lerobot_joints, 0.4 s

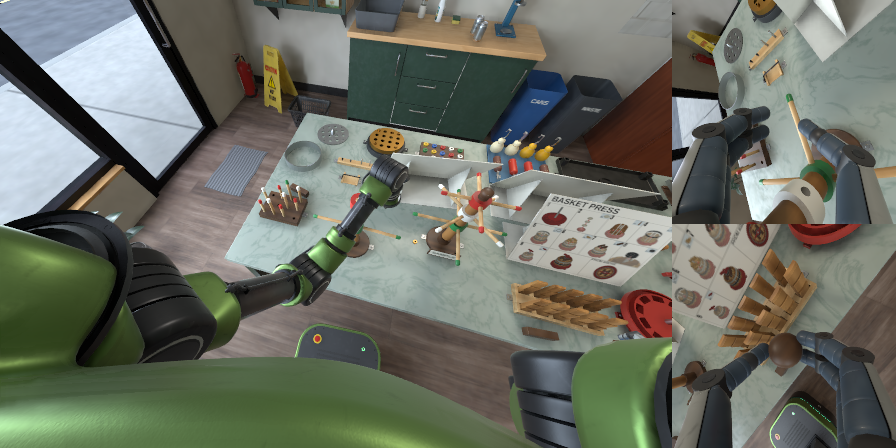R joints 88 25 80 68 -107 70, 269 -757 213, 51 -19 -84, -75 -57 -33, 28, tips 0 -23 145, 12 22 146, -12 22 146. L joints -31 25 96 6 -105 75, 620 -28 257, 61 27 -75, -46 -65 -61, 31, tips 0 24 146, 12 -24 147, -12 -23 147. Torso joints 729. Base. Camera 99 9 898, 49 10 -86, 20 -98 0
{"right_j1.pos": 87.9, "right_j2.pos": 24.7, "right_j3.pos": 80.4, "right_j4.pos": 67.6, "right_j5.pos": -106.9, "right_j6.pos": 70.4, "right_grip.pos": 22, "right_thumb_x.pos": 0.0, "right_thumb_y.pos": -23.1, "right_thumb_z.pos": 144.8, "right_index_x.pos": 11.5, "right_index_y.pos": 21.8, "right_index_z.pos": 146.1, "right_middle_x.pos": -11.5, "right_middle_y.pos": 22.5, "right_middle_z.pos": 146.4, "left_j1.pos": -31.0, "left_j2.pos": 25.0, "left_j3.pos": 95.5, "left_j4.pos": 5.5, "left_j5.pos": -105.4, "left_j6.pos": 75.4, "left_grip.pos": 24, "left_thumb_x.pos": 0.0, "left_thumb_y.pos": 24.5, "left_thumb_z.pos": 145.9, "left_index_x.pos": 11.5, "left_index_y.pos": -23.5, "left_index_z.pos": 146.6, "left_middle_x.pos": -11.5, "left_middle_y.pos": -23.3, "left_middle_z.pos": 146.6, "t1.pos": 729.0, "forward.pos": 0.0, "left.pos": 0.0, "turn_left.pos": 0.0}

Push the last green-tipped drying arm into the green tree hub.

{"right_j1.pos": 87.9, "right_j2.pos": 24.8, "right_j3.pos": 80.4, "right_j4.pos": 67.6, "right_j5.pos": -107.0, "right_j6.pos": 70.4, "right_grip.pos": 10, "right_thumb_x.pos": 0.0, "right_thumb_y.pos": -2.6, "right_thumb_z.pos": 137.1, "right_index_x.pos": 11.5, "right_index_y.pos": 7.6, "right_index_z.pos": 141.9, "right_middle_x.pos": -11.5, "right_middle_y.pos": 5.7, "right_middle_z.pos": 140.7, "left_j1.pos": -13.0, "left_j2.pos": 30.2, "left_j3.pos": 90.2, "left_j4.pos": 19.0, "left_j5.pos": -104.5, "left_j6.pos": 89.5, "left_grip.pos": 24, "left_thumb_x.pos": 0.0, "left_thumb_y.pos": 24.6, "left_thumb_z.pos": 145.9, "left_index_x.pos": 11.5, "left_index_y.pos": -23.4, "left_index_z.pos": 147.0, "left_middle_x.pos": -11.5, "left_middle_y.pos": -23.4, "left_middle_z.pos": 146.6, "t1.pos": 729.0, "forward.pos": -0.1, "left.pos": 0.0, "turn_left.pos": 0.0}
